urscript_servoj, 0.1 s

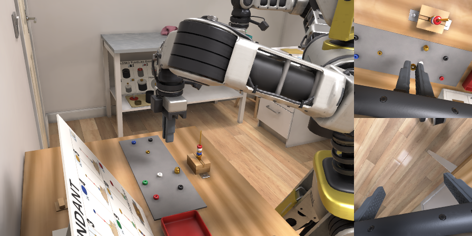R joints 1 107 14 124 113 -93 37, 308 -348 207, 0 0 -100, 0 100 0, 110. L joints 112 26 -115 102 106 -73 107, 428 88 105, 1 1 -100, -61 79 0, 11. Torso joints 409. Base. Camera 230 778 506, 22 -87 -44, -96 -26 4
servoj([0.0240, 1.8650, 0.2463, 2.1691, 1.9662, -1.6196, 0.6420]) # right
rq_move(0) # right
servoj([1.9461, 0.4566, -2.0003, 1.7809, 1.8462, -1.2671, 1.8671]) # left
rq_move(230) # left
set_torso([0.409])
set_base([0.000, 0.000, 0.0000])

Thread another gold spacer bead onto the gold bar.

servoj([0.0247, 1.8659, 0.2475, 2.1682, 1.9676, -1.6205, 0.6415]) # right
servoj([2.0235, 0.4495, -1.9497, 1.8888, 1.9077, -1.3039, 1.9721]) # left
rq_move(255) # left
set_base([0.000, 0.000, -0.0003])
